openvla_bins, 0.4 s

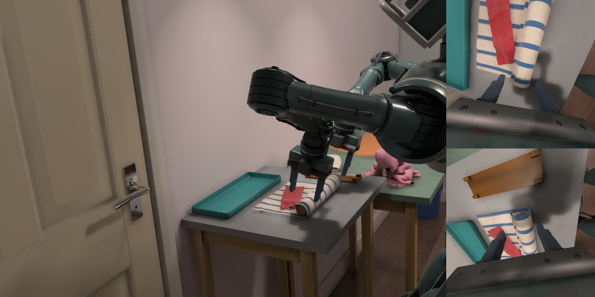R 340 59 1525, -18 93 33, 83 32 -46, 64. L 225 119 1356, -8 87 48, 82 33 -46, 64. Base. Camera 570, -10 -96 -27

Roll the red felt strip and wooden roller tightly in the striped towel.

131 148 133 154 115 166 148 131 147 133 154 115 166 148 128 128 128
